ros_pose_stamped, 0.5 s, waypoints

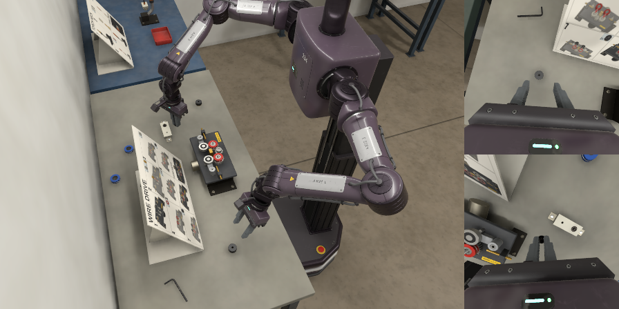R 568 -185 113, 1 -1 -100, 65 -76 1, 9. L 407 354 121, 43 11 -90, 25 -97 0, 50. Base. Camera 551 923 1224, -12 -62 -77, -98 20 0
right_pose: {position: {x: 0.5676, y: -0.1854, z: 0.1130}, orientation: {x: 0.938, y: 0.345, z: 0.002, w: 0.004}}
right_gripper: {position: 0.0089}
left_pose: {position: {x: 0.4072, y: 0.3539, z: 0.1215}, orientation: {x: -0.966, y: -0.124, z: -0.224, w: 0.027}}
left_gripper: {position: 0.0496}
base: {forward: 0.0000, left: 0.0000, turn_left: 0.000}

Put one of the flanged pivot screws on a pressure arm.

right_pose: {position: {x: 0.4908, y: -0.1169, z: 0.1303}, orientation: {x: 0.903, y: 0.429, z: -0.002, w: -0.001}}
right_gripper: {position: 0.0000}
left_pose: {position: {x: 0.4074, y: 0.3545, z: 0.1208}, orientation: {x: -0.966, y: -0.124, z: -0.223, w: 0.028}}
